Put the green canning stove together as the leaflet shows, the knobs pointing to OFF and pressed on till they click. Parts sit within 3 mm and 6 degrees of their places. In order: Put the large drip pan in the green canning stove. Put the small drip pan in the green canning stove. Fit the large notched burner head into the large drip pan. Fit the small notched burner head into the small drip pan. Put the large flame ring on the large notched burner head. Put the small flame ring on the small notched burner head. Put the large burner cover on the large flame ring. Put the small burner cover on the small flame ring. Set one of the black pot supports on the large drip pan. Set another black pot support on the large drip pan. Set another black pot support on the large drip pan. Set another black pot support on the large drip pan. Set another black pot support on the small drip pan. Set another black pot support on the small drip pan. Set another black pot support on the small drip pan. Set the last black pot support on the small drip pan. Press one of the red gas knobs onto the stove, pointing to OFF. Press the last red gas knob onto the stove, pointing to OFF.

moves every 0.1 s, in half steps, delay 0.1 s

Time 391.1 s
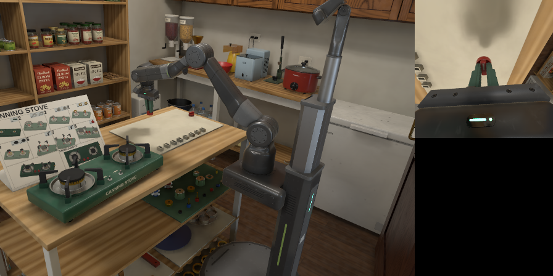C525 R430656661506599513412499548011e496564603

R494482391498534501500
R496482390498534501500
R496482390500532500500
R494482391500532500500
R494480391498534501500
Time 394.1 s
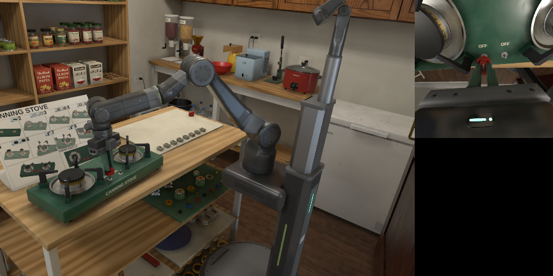C525 R418657506512599493554500584011e496565533

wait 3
R502498504
hold
R504498503
hold
hold
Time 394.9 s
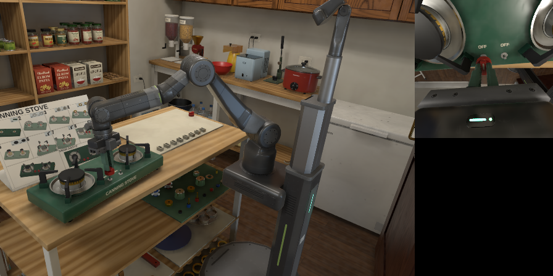C525 R418657506511599493554500584011e496565533

R503506501
R501514502
R501518502
R503518501
R503518501
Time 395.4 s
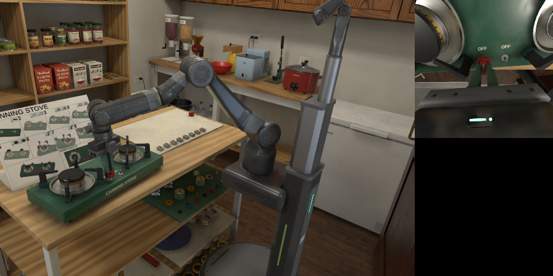C525 R418660506512599493554500584011e495566533

R503518501
R503510501
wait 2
R503506501
R503512501
R503518501
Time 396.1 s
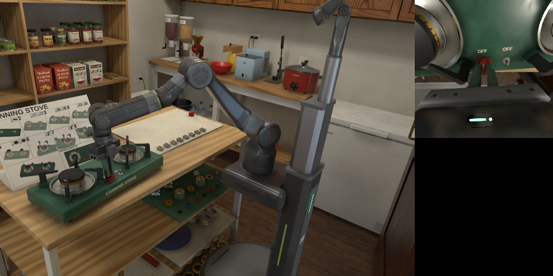C525 R418664506511599493554500584011e494567532

R503522501
hold
hold
R503512501
R504504503
R504498503
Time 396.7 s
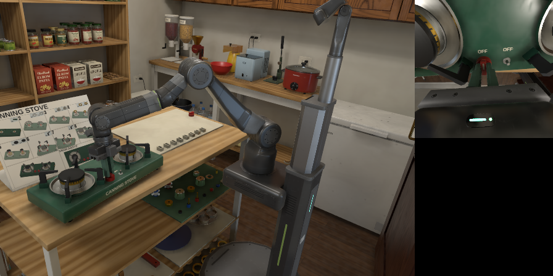C525 R418664506511599493554500584011e493568532

R504494503
hold
hold
R503494501500502500510
R503494501500502500508
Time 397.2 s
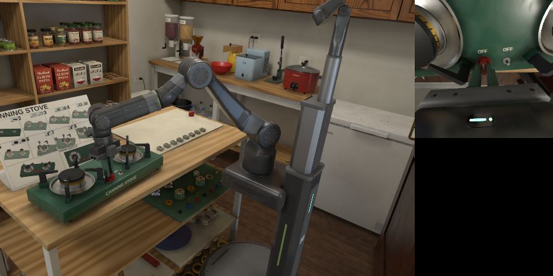C525 R418664506511599492554500584011e494567532

hold
hold
R503496501
hold
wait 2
R503484501
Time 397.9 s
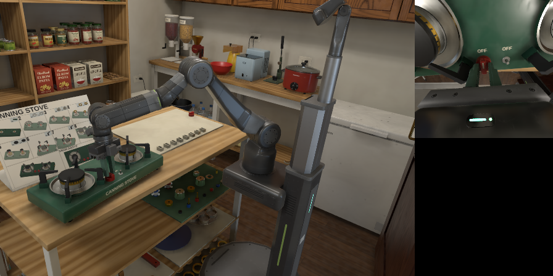C525 R418663506511599492554500584019e494567532

R503466501
R505442506500498500500
R508428516
R514422542501494502500
R522430570501490502500
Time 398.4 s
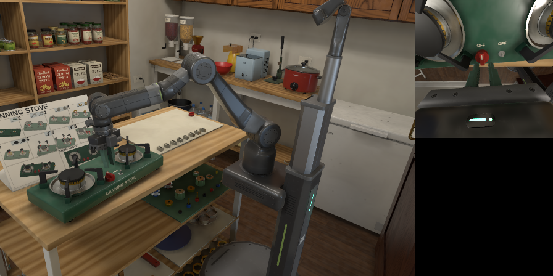C525 R419652508511599493554500584019e497562534

R530452590501486502500
R533476602503484501507
R535494605502484499500
R535504605500484500500
R535510605501484502500
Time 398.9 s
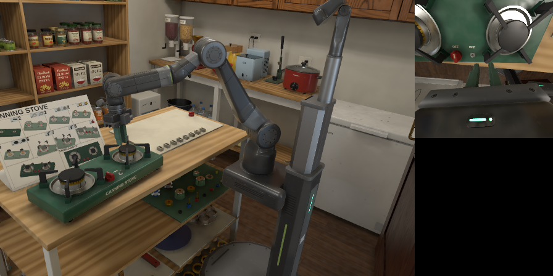C525 R426641532511599495542500591019e506550547

R535512605502484504500
R533512606503484501500
R535512605503484501500
R535512605501484502500
R535510605501484502500
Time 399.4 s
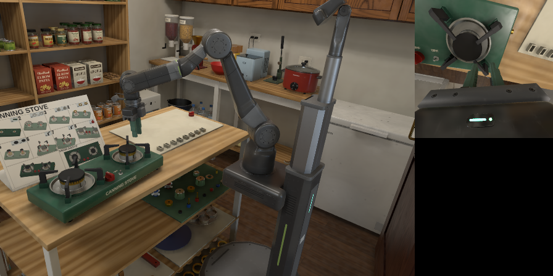C525 R435645561510599497528500596026e512544559

R535512605501484502500
R535512605502484504500
R535512605502486504500
R534512604503486501500
R535512605503484501500
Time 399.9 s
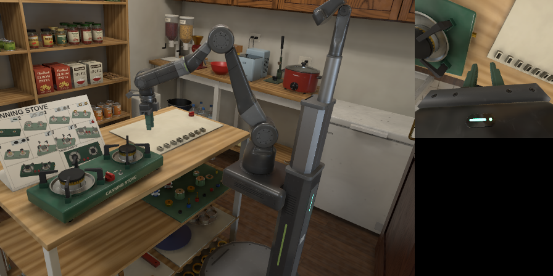C525 R444649589508600498513501599026e516541571

R535512605501484502500
R535510605501484502500
R535512605501484502500
R534512604501484502500
R534512604501484502500
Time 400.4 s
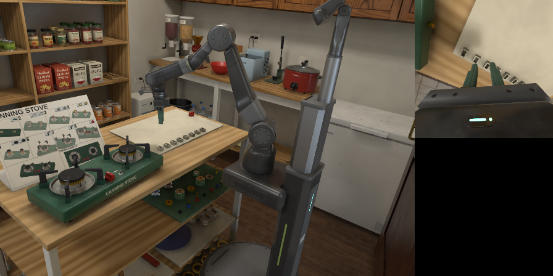C525 R453652618506600500498501600026e517542583

R534512604501484502500
R535512605501484502500
R534512604501484502500
R534510604501486502500
R534512604501486502500
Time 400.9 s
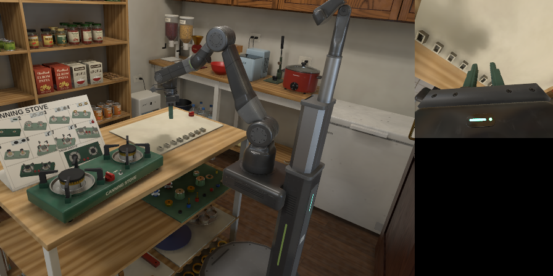C525 R462656647505600500483501598026e517545597

R534512604501484502500
R534512604502484504500
R534512604502484504500
R533512602501484502500
R533512602501484502500
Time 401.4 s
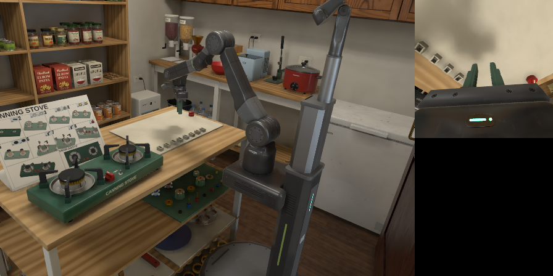C525 R471660676502600500468500595026e517552613

R534512604501484502500
R534512604501484502500
R533516602501484502500
R533518600501486502500
R530524595500486500500
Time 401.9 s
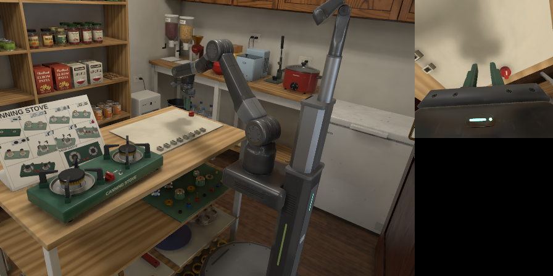C525 R480664705501600500454500589026e518564631

R526530583500488500500
R518532554501492502500
R511526526501496502500
R504512507
hold
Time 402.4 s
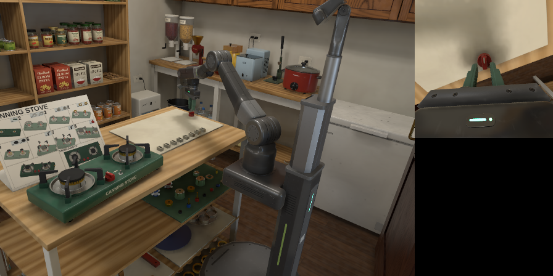C525 R486672724500600499446500584026e519577644

hold
hold
hold
R498498496
R497498495
hold
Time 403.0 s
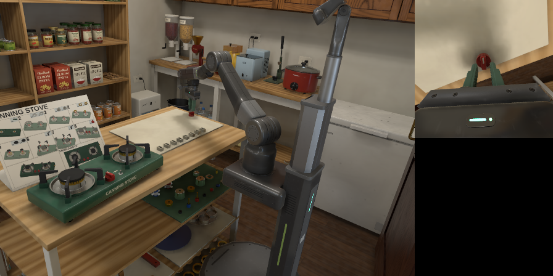C525 R486672724500600500446500584026e519578645

hold
hold
R501508497
R501518497500498500500
R501524497
R501522497
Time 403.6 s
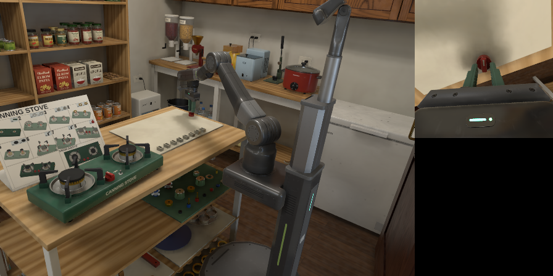C525 R485675723500600500445500584026e518579645

R500514496
hold
R501498497
R501498497500500500474
hold
hold
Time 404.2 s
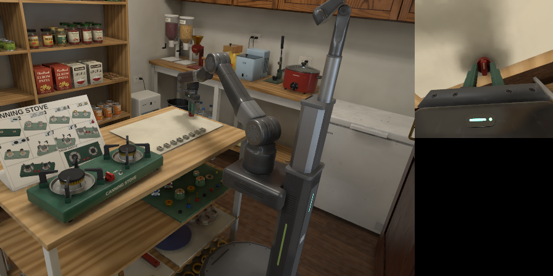C525 R485678723500600499445500584026e518580646

hold
hold
hold
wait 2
R500484496
R499468489502502499500
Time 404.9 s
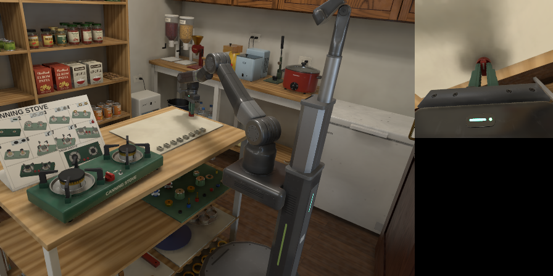C525 R485678723500600499445501584011e518580646

R489456461502506499500
R480454429500510500500
R473458406500514500500
R471466398500516500500
R469474395498516501500
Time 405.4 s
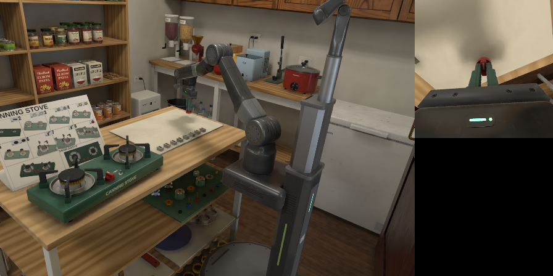C525 R481667707500600501453500588011e518568635

R471478394498516501500
R471478394500518500500
R471478394500518500500
R469480395498516501500
R469480395498516501500
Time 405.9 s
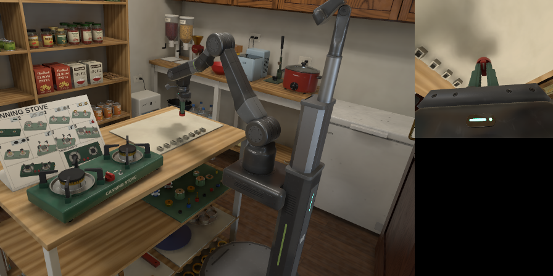C525 R472661679500600501468499595011e518553617

R471478394500516500500
R471478394500516500500
R471480394498516501500
R470480396498516501500
R472480395498516501500
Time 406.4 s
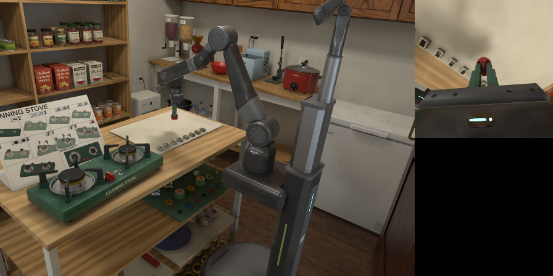C525 R464656650500600500483499599011e519545600

R472480395497516499500
R472480395500518500500
R472480395500518500500
R471478394498516501500
R470480396498516501500
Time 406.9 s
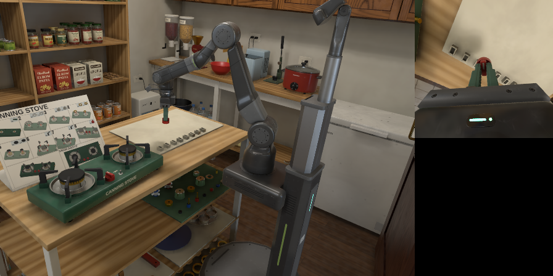C525 R456651621500600501499499600011e522540585

R470480396498516501500
R472480395498516501500
R472480395500516500500
R472480395500516500500
R472480395498516501500
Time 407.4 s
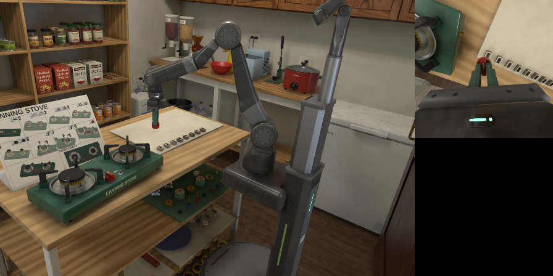C525 R447646593500600501515499599011e523538572

R473480397498516501500
R473480397498516501500
R470480396498516501500
R473480397498516501500
R473480397498516501500
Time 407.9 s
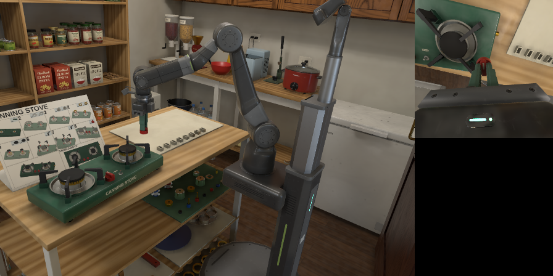C525 R439641564500600501530499595011e521539562

R473480397498518501500
R470482396500518500500
R472490395500516500500
R473502397498516501500
R474524403498516501500
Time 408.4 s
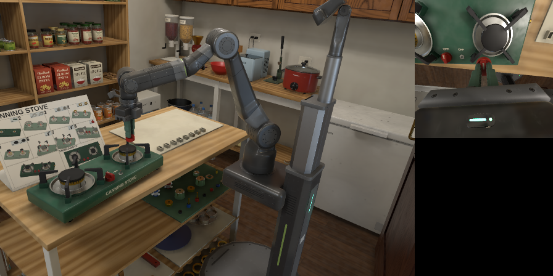C525 R430637535500600501545499589011e516543550

R477548415498514501500
R485570438498510501500
R490580462
R496566484498502501500
R500542496
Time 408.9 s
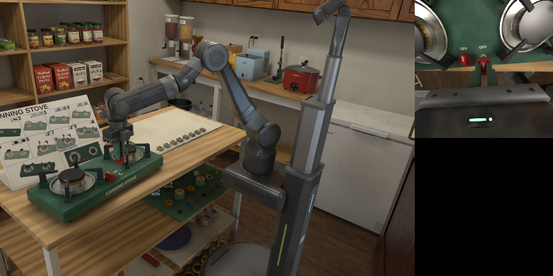C525 R425653517500600500553500585011e507552538

R503518501
hold
hold
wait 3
R504498503
R504498504
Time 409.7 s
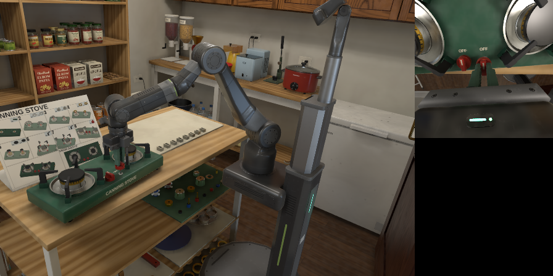C525 R425657517499600500554500584011e505554537

hold
hold
hold
R503508501502502499500
R503516501
R501518502
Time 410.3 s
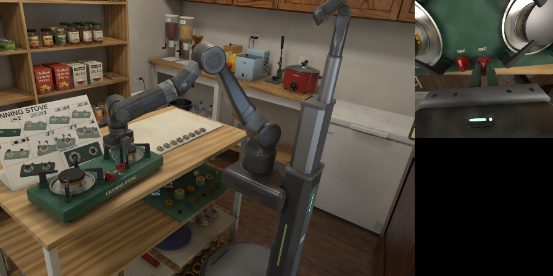C525 R426659518500600501554500584011e505554537

R501516502
R503518501
R503520501
R503512501
hold
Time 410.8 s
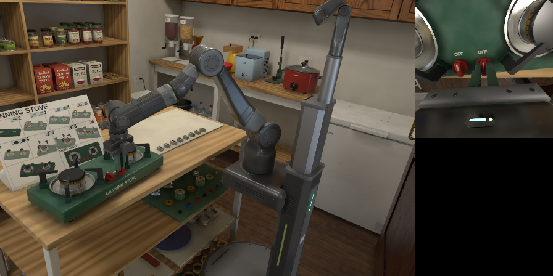C525 R425664518500600501554499584011e503556536

hold
R501506502
R501512502
R501516502
R503522501
hold
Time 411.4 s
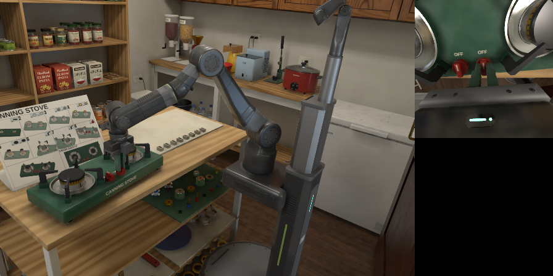C525 R425664518500600500554500584011e502557536

hold
R503512501
R503504501
R503498501
R503494501
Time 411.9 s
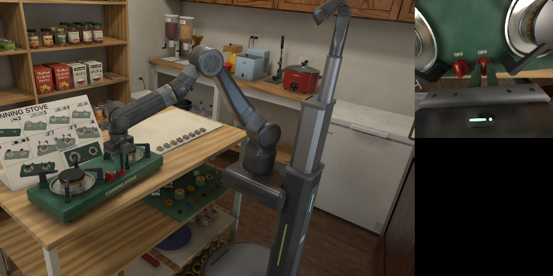C525 R425664518500600500554500584011e502557536

hold
hold
R503494501500500500510
R503494501500500500508
hold
hold
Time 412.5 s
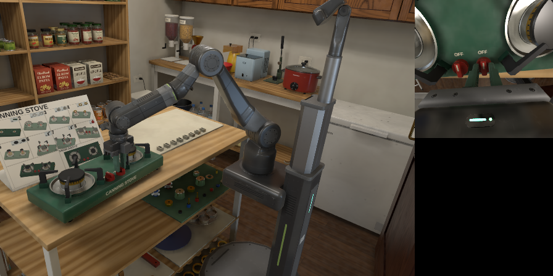C525 R425663518500600500554500584021e503556536

hold
hold
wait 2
R501488502
R501474502
R503454501
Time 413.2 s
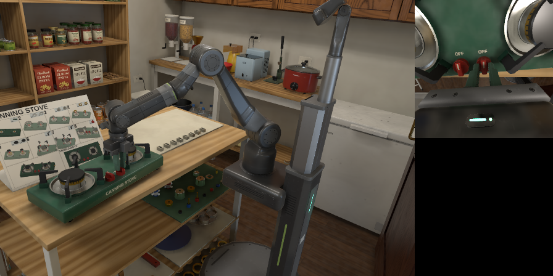C525 R425662518500600500554500584019e503556537

R503438501500500500540
R503420501500500500540
R503410501500500500540
R503404501500500500540
R503404501500500500540
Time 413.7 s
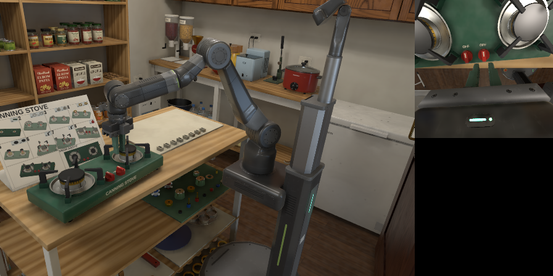C525 R425642518500600500554500584027e509551539

R503410501500500500540
R501422502500500500522
R501444502
R503466501
R503482501
